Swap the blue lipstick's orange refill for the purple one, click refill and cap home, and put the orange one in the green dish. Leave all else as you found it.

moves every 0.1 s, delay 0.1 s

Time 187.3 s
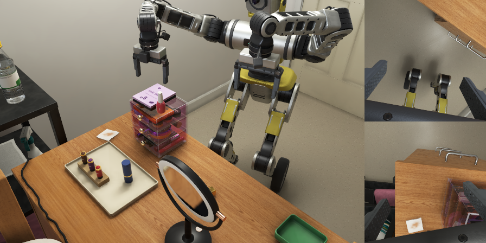C537 R469656526500600500588500453110e467613597 L554639474500600500412500547110e618596505

hold
R500498500 L500498500
R500493500e500493500 L500493500e500493500
R500486500e500485500 L500486500e500485500
R500480500e500480500 L500480500e500480500
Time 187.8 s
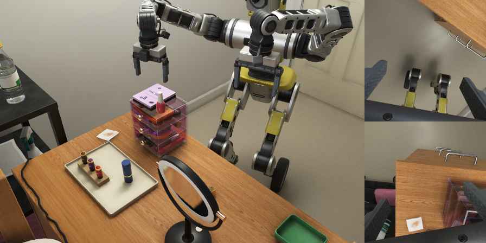C537 R469653526500600500588500453110e467612597 L554636474500600500412500547110e618595505

R500475500e501478499 L500475500e499479501
R500475500e501479499 L500475500e499479501
R500479500e500480500 L500479500e500480500
R500480500e500480500 L500480500e500480500
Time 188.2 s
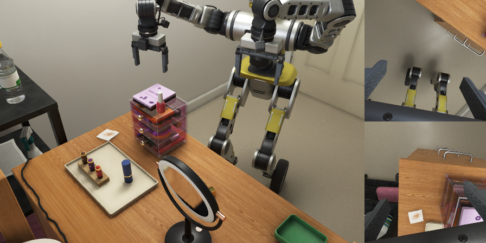C537 R469643526500600500588500453110e467603597 L555626474500600500412500547110e618586505

R500481500e500480500 L500481500e500480500
R500480500e500480500 L500480500e500480500
R500481500e500480500 L500481500e500480500
R500481500e500480500 L500481500e500480500
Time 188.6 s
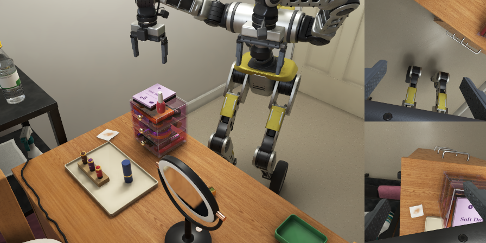C537 R469634526500600500588500453110e467594597 L555617474500600500412500547110e618577505

R500481500e500481500 L500481500e500480500
R500481500e500481500 L500480500e500481500
R500482500e500482500 L500482500e500481499
R500486500e499482501 L500487500e502482498
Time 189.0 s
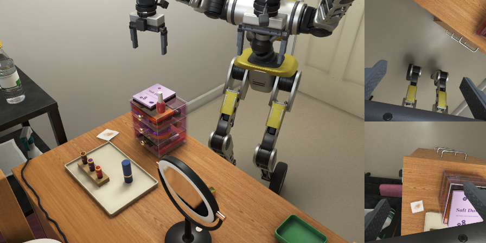C537 R469625526500600500588500453110e467585597 L555608474500600500412500548110e618568505

R500494500e499489501 L500494500e502488498
hold
hold
R500499500
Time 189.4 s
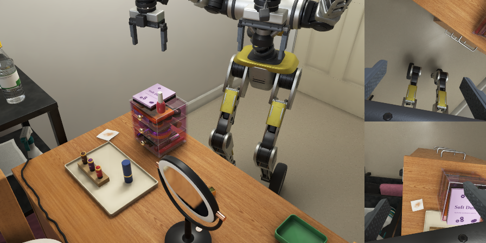C537 R469623526500600500588500453110e467580597 L554606474500600500412500548110e618563505

hold
L500499500
B502500496
B506500487
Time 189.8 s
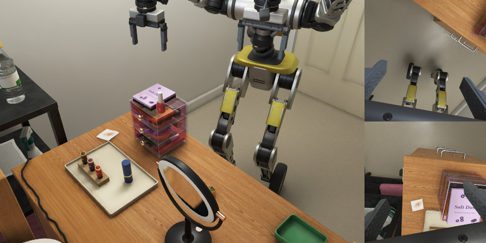C537 R469623526500600500588500453110e467580597 L554606474500600500412500548110e618563505

B511500476
R499500500 B516499465
R499500501 L499500500 B521499454
L498500500 B526499445
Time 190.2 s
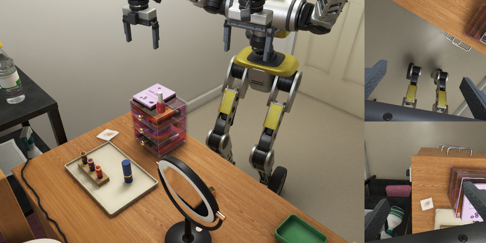C537 R460623532500600500584500445110e465580601 L541606472500600500416500555110e610563499

B529499438
R499500500 B532498432
B534498427
L499500501 B535497424
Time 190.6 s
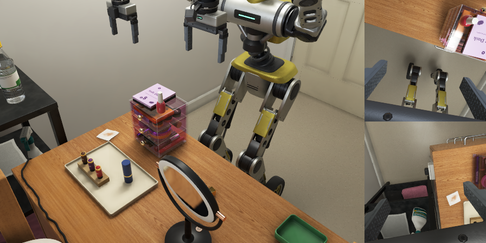C537 R442623547500600500571500430110e461580614 L510606473500600500429500570110e584563486

B535497424
B534497425
B533498427
B531498431
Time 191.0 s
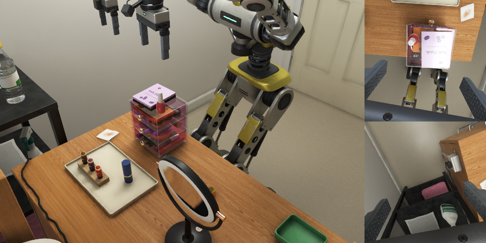C537 R425623570500600500553500415110e459580631 L473606482500600500447500585110e549563478

B529498438
B525499446
B521499454
R501500499 B516499464
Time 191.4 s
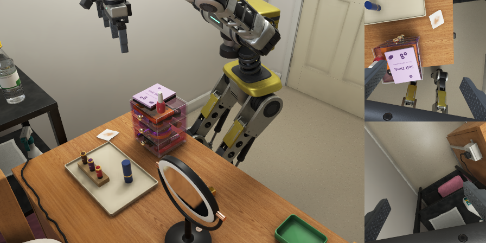C537 R416623590500600500537500407110e461580644 L447606495500600500464500593110e519563477

L501499499 B512500475
B506500486
R500499498 L502500498
hold
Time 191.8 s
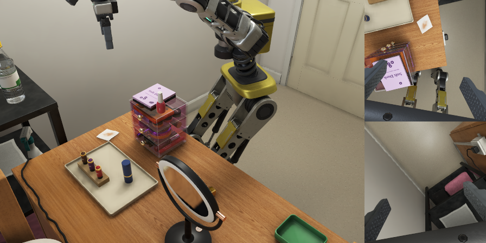C537 R414623598500600500530500405110e462580650 L439606501500600500470500595110e506563479

hold
R500500500
hold
hold
R499508490497503502493 L502506493500500501497
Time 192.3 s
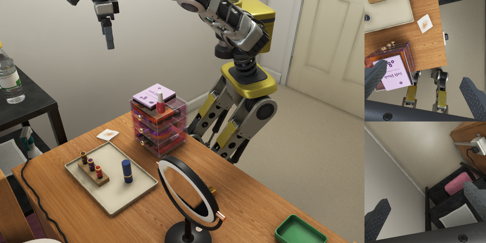C537 R414623597500600500531500405110e462580650 L439606500500600500470500595110e507563478

R497517479494507503480 L503513486500500501491
R496524468491510504500 L505519478500500501500
R497528461488512504488 L506524473499500502493
R499529459487513503500 L507527469499500503500
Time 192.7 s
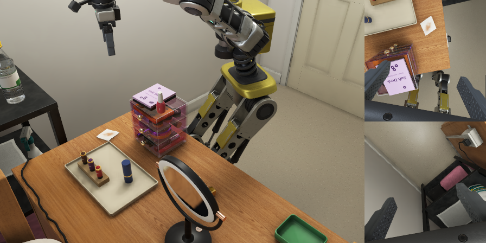C537 R413629589496600492522493403090e461583649 L441611495499600500470500595101e509565473

R501527458486513502489e493509494 L507528468499500502494
R502525458486513500500 L507529468499499502500
R503523460486513498489 L507528468499499503494e514518474
R505521461486512497500 L508528468499500503500e514519475
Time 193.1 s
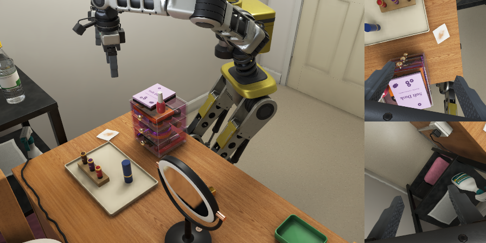C537 R413641571490596474502474404067e457587646 L444623481495600498469500595088e516570462

R506519462486512496494 L508528468499500502493
R506518463486512495500 L507528468499500502500e513522479
R506518464486512494500 L507528468499500502494
R506516465486512494500 L507528468499499503500
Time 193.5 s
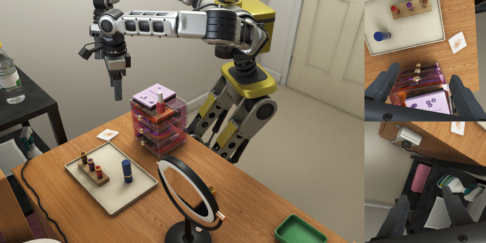C537 R415650554489589456482455413050e454592642 L447636467491600497469500595075e522579451

R507514467486511493500 L507528469499500503494
R507513468487511492500e494511488 L507528469499500502500
R506513469487511492500e495509487 L508529468499500502494e514523486
R506512470487511491500 L508528468499500503500
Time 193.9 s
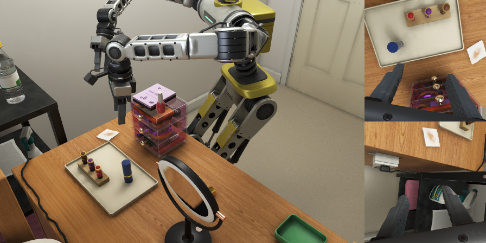C537 R418657539489580441462442428050e451598637 L450648453487599495469500595063e528587445

R506511471487511490500 L507528468499499503493
R506510472488510490500 L506527470
R505509473488510490500 L506526473500500502500
R505509473488510490500 L504522482
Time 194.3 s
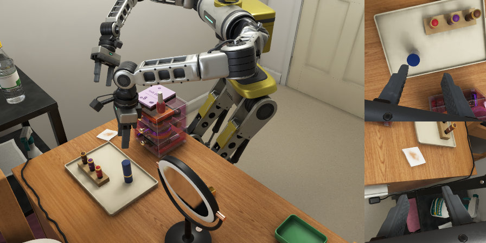C537 R421662526490569428443437448050e448603631 L453661439484599494468500595050e533595440

R505508476488509490500 L502516491499500501500
R502505486493505494500 L501508497
hold
R500499500500500500500
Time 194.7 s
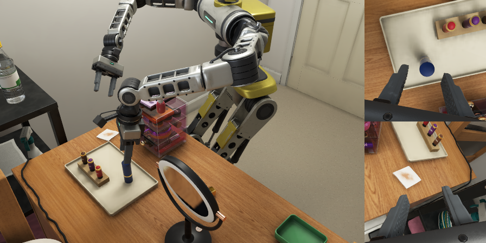C537 R423665516489559420429439465050e447608626 L454668434482598494468500595050e535599439

L500500500
R501501498499501499500 L499502500
R502504490495504495500 L498510502
R502506481490507491500 L497519503
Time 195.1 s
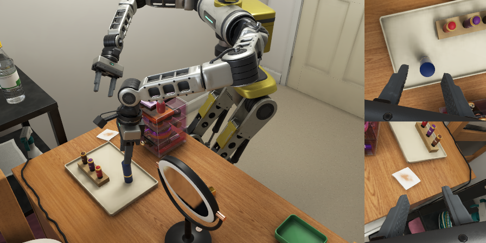C537 R423665515488557419427439468050e447608625 L454669434482598494468500595050e535599439

R502508477488508489500 L497526502
R502507477487508488500 L498529501
R501506478487509488500 L499526500
R500506481489508489500 L499519500
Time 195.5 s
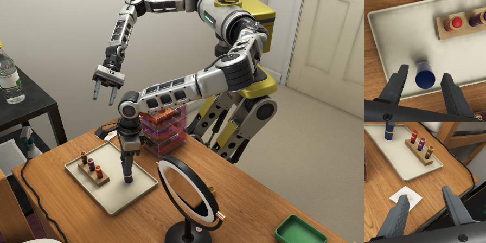C537 R424668505487544411415449488050e447615620 L453680434482598494468500595050e532602440

R500503489493505494500 L500510499
R499502497 L500503500
hold
L500500500500500500460
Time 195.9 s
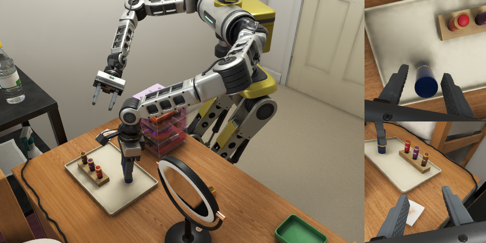C537 R424670501484537408410456497050e447619615 L453684434482598494468500595050e530604440

L500500500500500500460
L500500500500500500464
hold
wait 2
R500502492494503495500 L500489500
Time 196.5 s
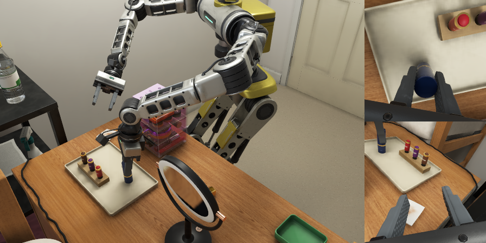C537 R424670501484537409411455497050e447619615 L453684434482598494468500595026e530605440

R499505483489506490500 L499476501
R498506481487507488500e513552494 L496463504
R498504482487507489500e521559494 L493459508500499500500
R498504486488506490500e529563492 L487470516500498500500
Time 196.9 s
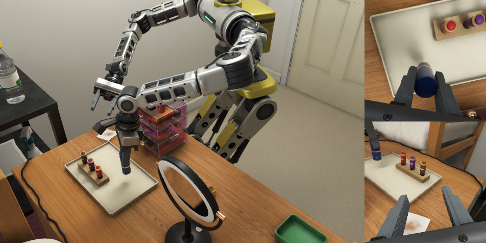C537 R423671494481525405405469511050e450633614 L452673435482598494468500595026e532601440

R497504489489505491500e534557489 L482485523500496500500
R498503489489504492500e535548483 L478493527500495500500
R501502487488503491500e540543475 L474496533501495500500
R503502487487502490500e541535471 L471499538501494500500
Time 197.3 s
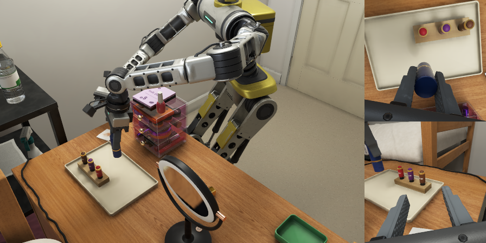C537 R423673489477512403403486521050e464658608 L444666446482598493462500593026e525597443

R503502490489501492500 L469500539500494500500
R503500493492501495500 L468500539500494500500
R502500497496500497500 L469500539500494500500
R500500497 L471500536500495501500
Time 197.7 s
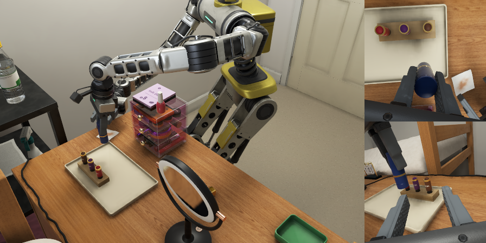C537 R424674485477500403403500523050e478669598 L430666463484598492454500589026e510596452

R497499491 L478500528500496501500
R495499483 L485500519500497500500
R495499478 L493499509
R495499477
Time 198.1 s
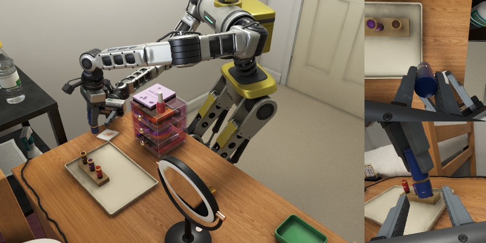C537 R423674480477500403403500523050e478667592 L421666474484598490449500586026e499597462

R495500479
R496500484
R498500491 L500500500
hold
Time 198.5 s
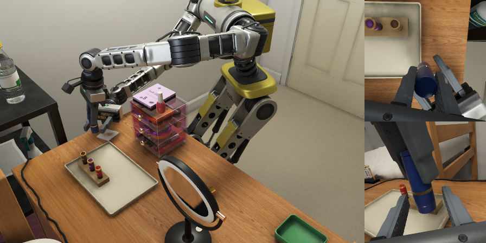C537 R421674472477500403403500523050e479661581 L421666474484598491449500586026e499597463

hold
R500500500500500500460
R500500500500500500460
R500500500500500500460
